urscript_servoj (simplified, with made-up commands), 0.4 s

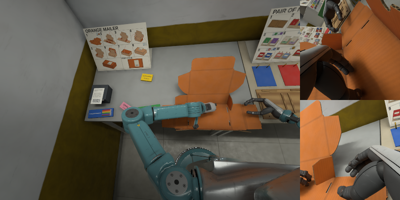R joints -5 27 1 111 80 -52 19, 414 -167 869, -2 91 -42, 100 -1 -8, 34, tips 15 23 124, 21 73 126, 4 72 125. L joints 70 41 -95 118 38 -43 12, 416 55 837, 26 3 -97, -26 96 -4, 42, tips 12 -19 123, 20 -74 125, 4 -79 125. Torso joints 305. Base. Camera 149 251 1648, 37 16 -91, 5 -99 -15
right: servoj([-0.0865, 0.4644, 0.0261, 1.9440, 1.3926, -0.9006, 0.3252])
right: rq_move(163)
right: set_thumb([0.015, 0.023, 0.124])
right: set_index([0.021, 0.073, 0.126])
right: set_middle([0.004, 0.072, 0.125])
left: servoj([1.2233, 0.7164, -1.6634, 2.0514, 0.6672, -0.7453, 0.2104])
left: rq_move(143)
left: set_thumb([0.012, -0.019, 0.123])
left: set_index([0.020, -0.074, 0.125])
left: set_middle([0.004, -0.079, 0.125])
set_torso([0.305])
set_base([0.000, 0.000, 0.0000])

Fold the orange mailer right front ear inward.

right: servoj([-0.4634, 0.4695, 0.2009, 2.1814, 1.4491, -0.8506, 0.1260])
right: rq_move(159)
right: set_thumb([0.015, 0.021, 0.124])
left: servoj([1.2069, 0.7125, -1.6759, 2.0242, 0.6624, -0.7277, 0.2019])
left: rq_move(126)
left: set_thumb([0.015, -0.016, 0.124])
left: set_index([0.021, -0.079, 0.125])
set_base([0.000, 0.000, -0.0003])
